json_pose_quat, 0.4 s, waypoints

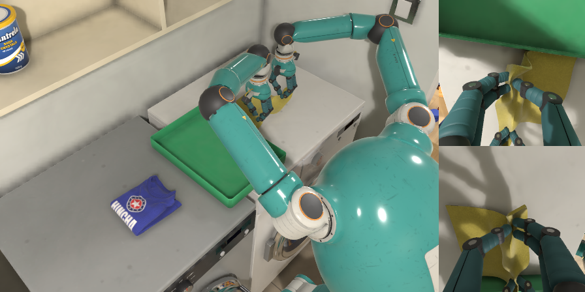R 535 -191 63, -4 -4 -100, -98 -18 5, 1, tips 0 -9 144, 12 9 146, -12 9 145. L 506 -44 62, -3 -4 -100, 98 17 -4, 2, tips 0 10 143, 12 -10 145, -12 -9 145. Base. Camera -213 726 1003, 53 -44 -72, -65 -76 -1
{"right": {"position": [0.535, -0.191, 0.063], "rotation": [0.027, 0.767, -0.642, -0.004], "gripper": 0.001, "thumb": [0.000, -0.009, 0.144], "index": [0.012, 0.009, 0.146], "middle": [-0.012, 0.009, 0.145]}, "left": {"position": [0.506, -0.044, 0.062], "rotation": [0.000, 0.642, 0.766, -0.025], "gripper": 0.002, "thumb": [0.000, 0.010, 0.143], "index": [0.012, -0.010, 0.145], "middle": [-0.012, -0.009, 0.145]}, "base": [0.000, 0.000, 0.000]}

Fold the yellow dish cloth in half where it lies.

{"right": {"position": [0.524, -0.193, 0.053], "rotation": [0.026, 0.766, -0.642, -0.002], "gripper": 0.000, "thumb": [0.000, 0.004, 0.138], "index": [0.012, -0.001, 0.141], "middle": [-0.012, -0.001, 0.141]}, "left": {"position": [0.492, -0.045, 0.053], "rotation": [0.005, 0.640, 0.768, -0.022], "gripper": 0.000, "thumb": [0.000, -0.003, 0.137], "index": [0.012, 0.000, 0.142], "middle": [-0.012, 0.000, 0.142]}}
